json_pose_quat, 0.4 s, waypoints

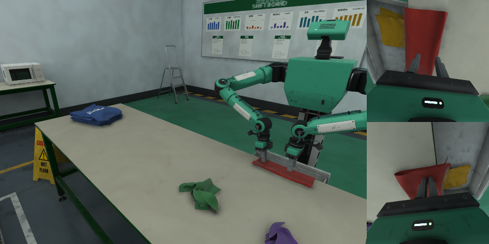R 496 -80 816, 0 17 -98, -100 4 1, 6. L 536 74 859, -1 0 -100, 100 -2 -1, 40. Base. Camera 1563 296 1459, -67 -64 -37, -69 72 0
{"right": {"position": [0.496, -0.080, 0.816], "rotation": [0.060, -0.690, 0.718, 0.063], "gripper": 0.006}, "left": {"position": [0.536, 0.074, 0.859], "rotation": [0.003, -0.714, -0.700, 0.004], "gripper": 0.040}, "base": [0.000, 0.000, 0.000]}

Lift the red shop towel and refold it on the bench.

{"right": {"position": [0.496, -0.081, 0.815], "rotation": [0.081, -0.688, 0.716, 0.082], "gripper": 0.008}, "left": {"position": [0.557, 0.035, 0.850], "rotation": [0.001, -0.720, -0.694, 0.002], "gripper": 0.043}, "base": [0.001, 0.000, 0.000]}
